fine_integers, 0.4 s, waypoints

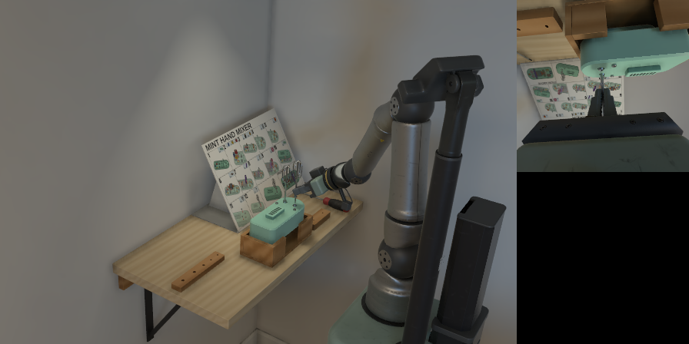R 444 -179 172, 83 -1 -56, 1 100 0, 4. Base. Camera -376 1331 1080, 48 -75 -44, -83 -55 4
44356,-17922,17183,76,21642,-55,363,0,0,0

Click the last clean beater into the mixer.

44318,-17916,15743,78,21647,-52,0,-2,-16,0
